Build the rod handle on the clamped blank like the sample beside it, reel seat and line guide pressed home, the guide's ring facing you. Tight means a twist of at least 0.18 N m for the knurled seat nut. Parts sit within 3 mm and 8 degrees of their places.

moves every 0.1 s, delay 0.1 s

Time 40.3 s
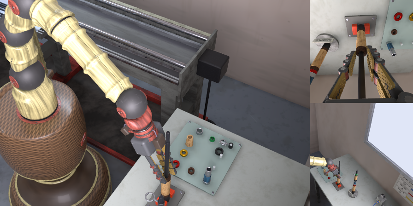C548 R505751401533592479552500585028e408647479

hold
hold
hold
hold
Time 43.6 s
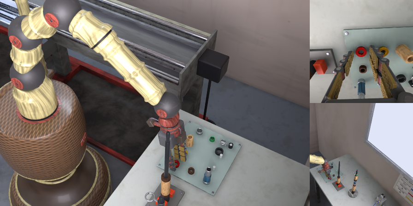C548 R516786435514599491553500585041e429657480

R498499500
hold
R499499500
hold
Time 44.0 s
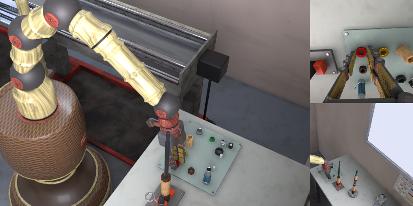C548 R516786435514599491553500585028e429657480

R499499500500500500492
hold
hold
R499495501
R499489501
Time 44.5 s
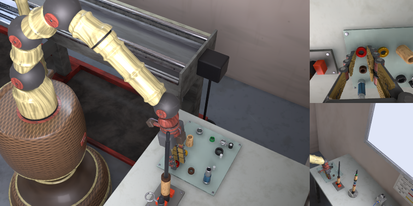C548 R516786435514599491553500585028e429657480

R500478500
R499468500
R499457499
R498449498
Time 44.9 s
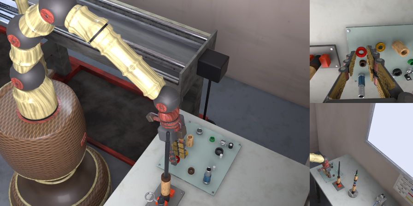C548 R516777435515599491553500585028e426655482

R498444495
R496444492500500500500
R496444489
R496444489
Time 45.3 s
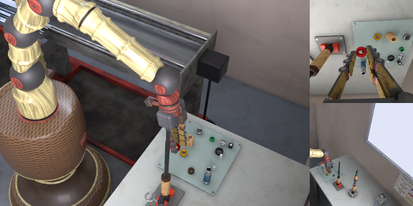C548 R515755433515598491553500585028e419649485

R496443489
R496443489
R496444489
R496444489
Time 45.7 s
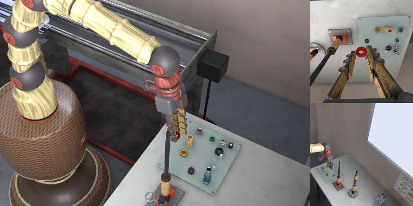C548 R514729427515598491552500585028e413645485

R496444488
R496444489
R496444489
R495444488
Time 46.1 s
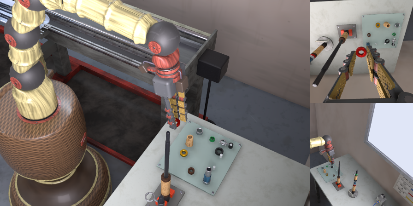C548 R513709423515598491552500585028e413644485

R494448483
R493452477
R491463470
R490474466
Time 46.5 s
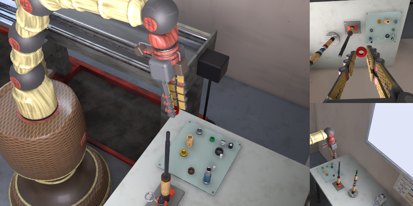C548 R511688415515598491552500585028e416645480

R491486468
R492492474
R494497483
R496497490
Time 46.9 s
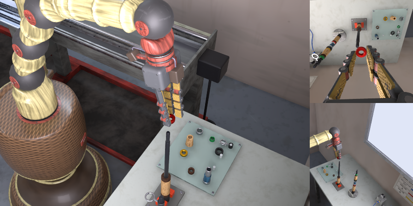C548 R507683402515599492552499585028e420649471

hold
hold
hold
R499499501
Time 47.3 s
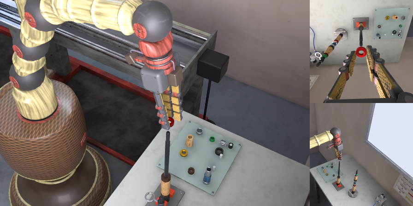C548 R507683401515598491552500585028e421650470

hold
hold
R499499501
hold
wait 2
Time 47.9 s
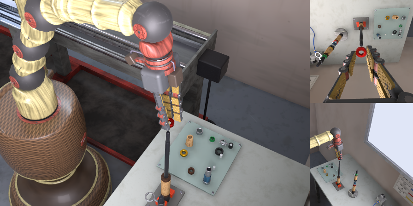C548 R507683400515598491552500585028e421650470

R499503502
R499508502
R499515502
R498520502
R498523502
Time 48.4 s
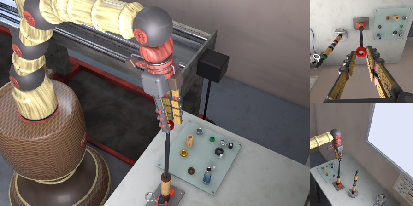C548 R507687400515599491552500585028e419649471

R499522502
R499521501
R499522501
R499522501
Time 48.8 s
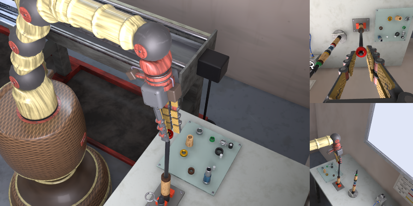C548 R507697401515598491552500585028e417648473

R499521502499500499500
R498521502497500496500
R497521502495500492500
R497522503494500490500
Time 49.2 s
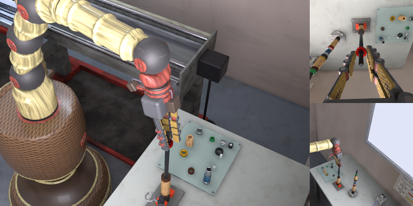C548 R507707400517598490552500585028e414647475

R497522503494500489500
R498524503494500490500
R498526502495500492500
R498535502497500495500
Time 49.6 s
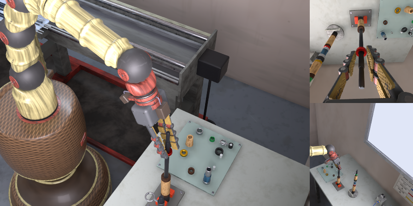C548 R506717401531593481553500585028e405643482

R499543501
R499547501
R499542501
R498535502
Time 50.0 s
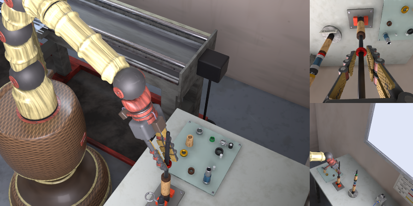C548 R506734401535591479553500585028e405644482

R498526502
R499517501
R499510501500500500512
R499504501
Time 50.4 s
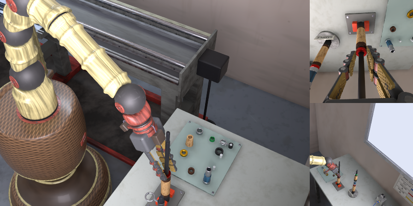C548 R505747401535591478553500585027e407646480

R499501501
hold
hold
hold
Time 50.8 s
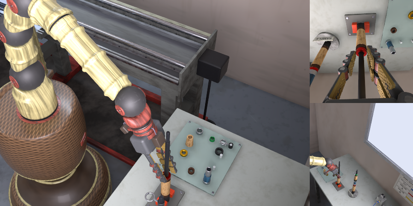C548 R505749401535591479553500585032e407646480

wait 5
R499498502
hold
hold
hold
R495499503
R490499507
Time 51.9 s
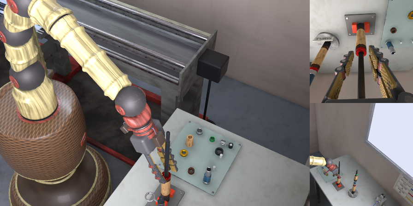C548 R505748401535591479553500585040e407646480

R481500514
R478501521
R491505531
R512506538
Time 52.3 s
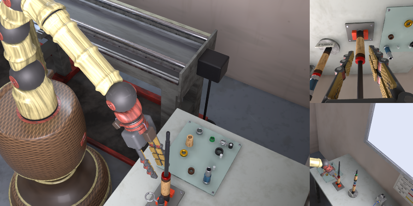C548 R498750408535591478553500585040e402644484

R535508529
R550508514501499501500
R557508502501499501500
R557507499501500501500
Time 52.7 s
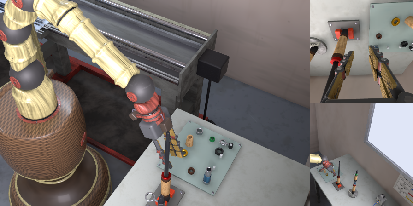C548 R514753417534592479552500585040e408646485

R552507500
R546509502
R536512505
R526512506
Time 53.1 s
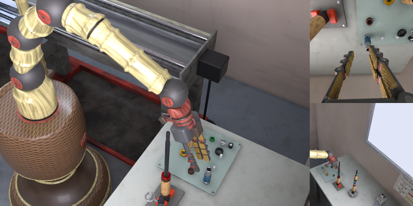C548 R535758417532592479553501585040e425654479

R515510505
R508505504
R503502502
hold
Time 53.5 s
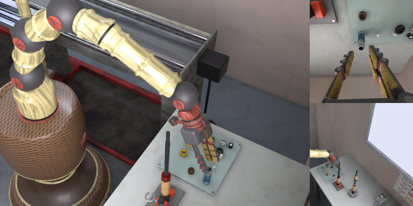C548 R541762419533592479553500585040e432658478

hold
R499498501
hold
R499501501
R499506500
R499515500
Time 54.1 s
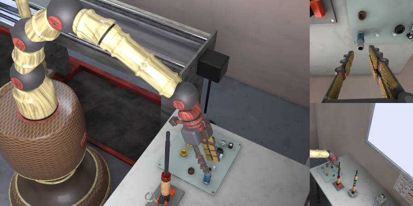C548 R541763419533592479553500585040e432658478

R500522500
R499528500
R499530500
R499527500
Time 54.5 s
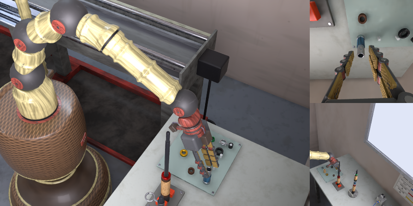C548 R542772419533592479553500585040e435661477

R499520501500500500472
R499512501
R499507501
R500502500
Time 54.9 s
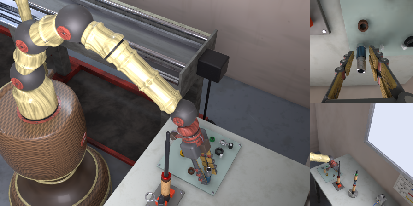C548 R541782419533592479553500585037e438665475

hold
R499498501
Re504498499
hold
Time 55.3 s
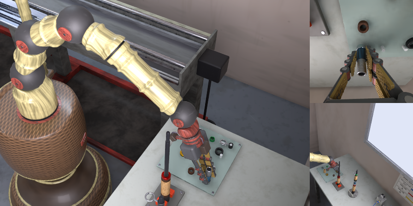C548 R541783419533592479553500585023e438665475

hold
hold
R499493500
R499488500
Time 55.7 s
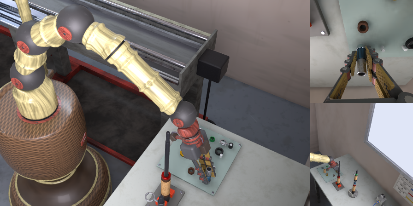C548 R541783419533592479553500585022e438664475

R499480501
R499473501
R499463501
R497456500
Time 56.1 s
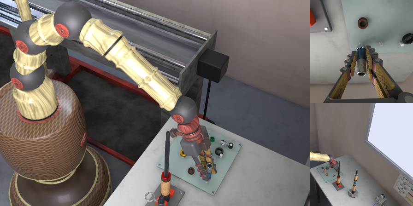C548 R541774419533592479553500585022e435660476

R494449498
R490444496
R488442494
R486442494
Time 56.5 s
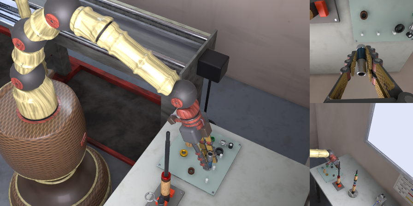C548 R539756418533592479552500585022e429655479

R486443494
R486443494
R486443494
R485443494
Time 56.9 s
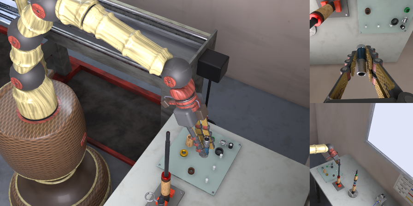C548 R533730415533592480552500585022e420648481

R485443494
R485443494
R486443494
R485443493
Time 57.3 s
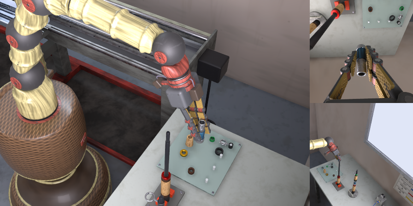C548 R528707412533592480552500585022e415645482

R481446491
R476451489
R469461486
R466471485
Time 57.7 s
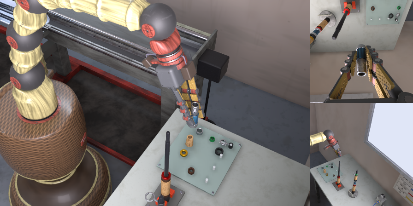C548 R521689409533592480552500585022e413644481

R468483486
R474491488
R482496492
R489498496
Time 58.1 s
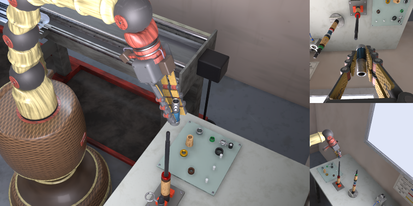C548 R509681403534592480552500585022e407642482

R494498499
hold
hold
hold
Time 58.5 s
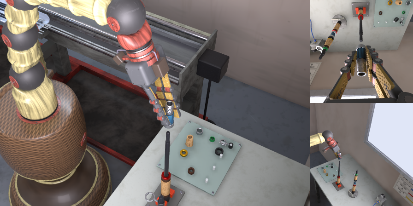C548 R506680401533592480552500585022e405641482

R499503502
R499508502
R499516502
R499520502
R499523502
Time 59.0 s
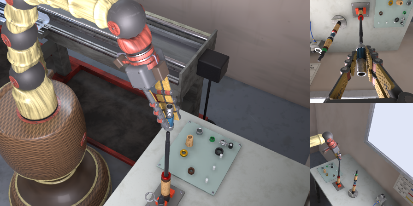C548 R506684401533592480552500585022e405641482

R499522502
R499522502
R499521502
R499523501
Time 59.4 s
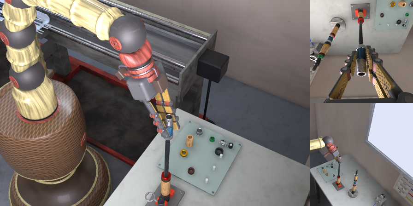C548 R506694401533592480552500585022e403641484

R499527501
R499535501
R499543502
R499550502
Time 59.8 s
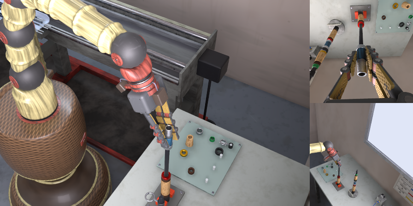C548 R506709401533592480552500585022e403642484

R499554502
R499550502
R498544502
R499534502
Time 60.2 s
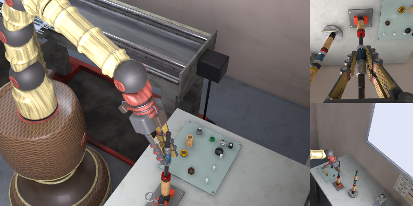C548 R505728401533592479553500585022e404643483

R499527502
R499517502
R499512502
R499509502
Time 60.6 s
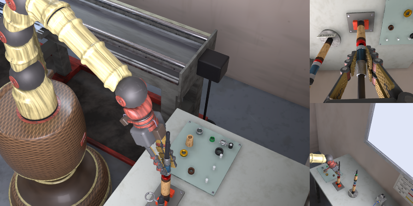C548 R505741401533592480553500585022e406645481

R499509502
R499508502
R499512502
R499515502
